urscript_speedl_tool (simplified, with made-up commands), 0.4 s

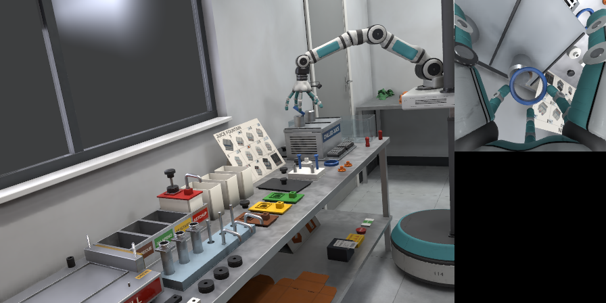R 372 327 2365, -12 99 -1, -78 -11 -62, 148, tips 0 -122 125, 110 -35 131, 23 36 151, -48 66 147, -46 -16 150. Base. Camera 616, -3 21 98, 99 14 0

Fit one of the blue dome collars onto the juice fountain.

speedl(in_tool([-0.049, -0.031, 0.041, 0.00, 0.00, 0.00]), a=5)
rq_move(41)
set_thumb([0.000, 0.000, 0.000])
set_index([0.000, 0.000, 0.000])
set_middle([0.000, 0.000, 0.000])
set_ring([0.000, 0.000, 0.000])
set_little([0.000, 0.000, 0.000])
set_base([0.000, 0.000, 0.000])
